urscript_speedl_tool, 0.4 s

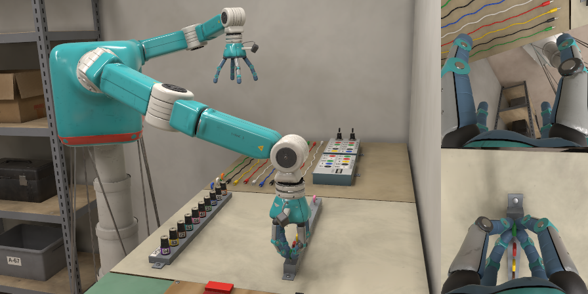R 126 451 916, -1 100 -1, -46 0 89, 7, tips 0 -10 122, 10 0 122, 0 10 122, -10 0 122. L 47 157 1712, 0 100 0, 13 0 -99, 126, tips 0 73 123, 73 0 123, 0 -73 123, -73 0 123. Base. Camera 498, -1 23 97, 100 5 0

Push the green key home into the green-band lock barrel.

speedl(in_tool([0.002, 0.042, -0.132, 0.00, 0.00, 0.00]), a=5) # right
rq_move(255) # right
set_thumb([0.000, 0.000, 0.000]) # right
set_index([0.000, 0.000, 0.000]) # right
set_middle([0.000, 0.000, 0.000]) # right
set_ring([0.000, 0.000, 0.000]) # right
speedl(in_tool([0.000, 0.000, 0.000, 0.00, 0.00, 0.00]), a=5) # left
rq_move(0) # left
set_thumb([0.000, 0.000, 0.000]) # left
set_index([0.000, 0.000, 0.000]) # left
set_middle([0.000, 0.000, 0.000]) # left
set_ring([0.000, 0.000, 0.000]) # left
set_base([0.000, 0.000, 0.000])
